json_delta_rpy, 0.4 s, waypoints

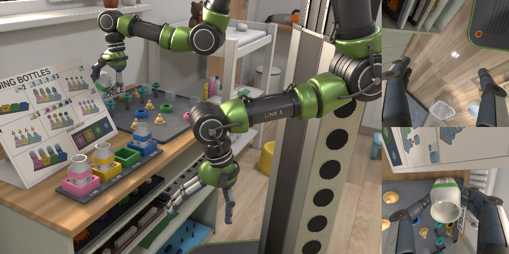R 504 -427 158, 41 -20 -89, 73 -51 45, 44, tips 0 -30 145, 12 31 146, -12 31 146. L 258 219 48, 30 0 -95, -95 0 -30, 126, tips 0 75 145, 12 -74 147, -12 -74 147. Base. Camera 429 911 592, -18 -89 -41, -98 17 5

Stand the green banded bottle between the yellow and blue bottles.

{"right": {"position": {"x": -20.7, "y": 46.9, "z": -1.4}, "rotation": {"roll": -8.9, "pitch": 6.6, "yaw": 25.2}, "grip": 0.24, "thumb": {"thumb_x": 0.0, "thumb_y": 15.3, "thumb_z": -4.0}, "index": {"index_x": 0.0, "index_y": -13.3, "index_z": -3.0}, "middle": {"middle_x": 0.0, "middle_y": -12.9, "middle_z": -2.9}}, "left": {"position": {"x": -0.2, "y": 0.1, "z": 0.0}}, "base": {"forward": -0.1, "left": 0.0, "turn_left": 0.0}}
